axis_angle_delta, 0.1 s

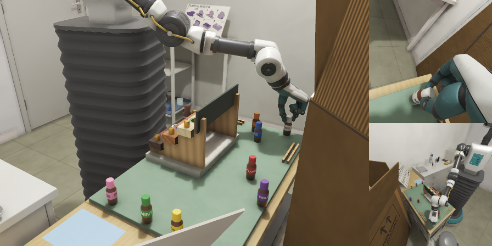R 641 -77 74, 0 0 -100, 88 47 0, 5, tips 15 32 124, 16 61 125, 6 44 72, -10 40 64, -21 40 57. Base. Camera 586 -1083 513, -27 86 -43, 96 29 0

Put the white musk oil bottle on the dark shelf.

position: -0.1 -0.1 2.7; rotation: 0.05 0.08 1.00 1.0; gripper: 0.0; thumb: 0.1 1.1 -0.3; index: 0.2 -1.1 -0.3; middle: 0.0 0.0 -0.3; ring: 0.0 0.0 -0.3; little: 0.0 0.1 -0.2
base: 0.0 0.0 0.0
